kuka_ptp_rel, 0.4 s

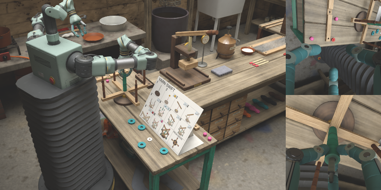R joints 82 32 -85 111 -132 115 -22, 445 -117 961, -4 0 -100, -46 -89 1, 17, tips 0 -17 145, 12 8 146, -16 9 146. L joints 92 57 -78 60 -106 126 -105, 532 391 1095, -6 -56 -83, 36 -78 50, 50, tips 0 33 147, 29 -16 146, -29 -17 146. Torso joints 403. Base. Camera -811 -1298 1959, 64 52 -56, 63 -78 -1

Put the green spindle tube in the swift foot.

R: PTP_REL {A1 -0.03, A2 0.04, A3 -0.05, A4 -0.32, A5 0.03, A6 -0.12, A7 -0.29}
R: GRIP(0.0)
R: SET_thumb({thumb_x 1.0, thumb_y -21.0, thumb_z 13.4})
R: SET_index({index_x 28.8, index_y 13.2, index_z 23.6})
R: SET_middle({middle_x -31.3, middle_y 16.4, middle_z 28.0})
L: PTP_REL {A1 0.02, A2 -0.11, A3 -0.04, A4 -0.14, A5 -0.03, A6 0.03, A7 -0.04}
L: GRIP(50.9)
